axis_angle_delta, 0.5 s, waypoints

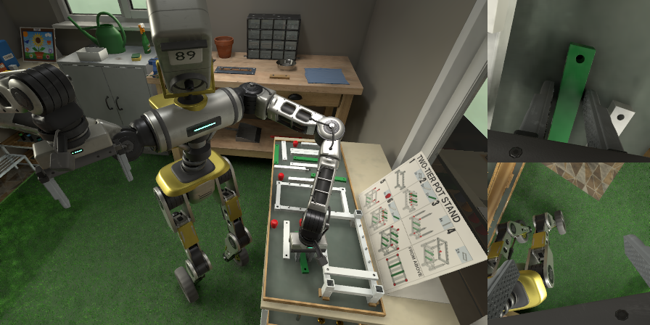R 247 -319 474, 0 0 -100, 0 -100 0, 110. L 469 134 22, 0 0 -100, -59 -81 0, 31. Base. Camera 709 -291 844, -61 45 -66, 60 80 -1

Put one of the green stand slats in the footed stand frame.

left position: -0.2 -0.2 1.7; rotation: 0.00 -0.01 1.00 1.3; gripper: 0.0
base: 0.0 0.0 0.0
